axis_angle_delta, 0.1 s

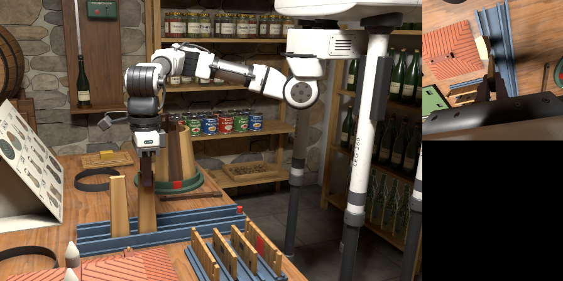R 744 167 164, 0 0 -100, -5 -100 0, 12. Base. Camera 893 978 502, -34 -90 -29, -94 35 2

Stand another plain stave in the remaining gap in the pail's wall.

position: -0.2 -0.6 3.1; rotation: 0.00 0.00 1.00 4.5; gripper: 0.0
